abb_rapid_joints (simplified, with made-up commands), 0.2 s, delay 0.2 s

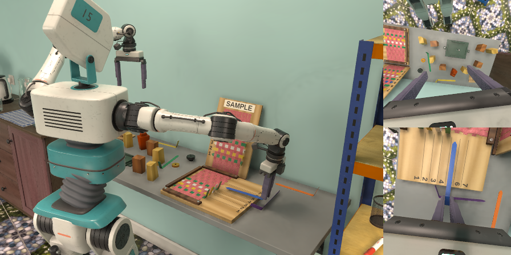R joints 62 95 -85 70 -70 71 -104, 296 -661 58, 4 14 -99, 96 -28 0, 15. L joints 132 8 -115 60 -46 98 -134, 504 66 407, 0 0 -100, 0 100 0, 128. Torso joints 387. Base. Camera -1012 -879 816, 87 36 -34, 38 -92 -1
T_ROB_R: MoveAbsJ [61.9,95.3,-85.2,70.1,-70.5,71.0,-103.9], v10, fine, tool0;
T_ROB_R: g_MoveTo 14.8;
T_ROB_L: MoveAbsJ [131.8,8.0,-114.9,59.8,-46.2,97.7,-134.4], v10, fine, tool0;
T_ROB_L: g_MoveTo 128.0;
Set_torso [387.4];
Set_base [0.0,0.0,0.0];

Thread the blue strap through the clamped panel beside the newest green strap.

T_ROB_R: MoveAbsJ [61.3,95.6,-85.3,73.5,-71.7,69.3,-100.1], v80, fine, tool0;
T_ROB_R: g_MoveTo 9.8;
Set_base [0.1,-0.1,0.0];
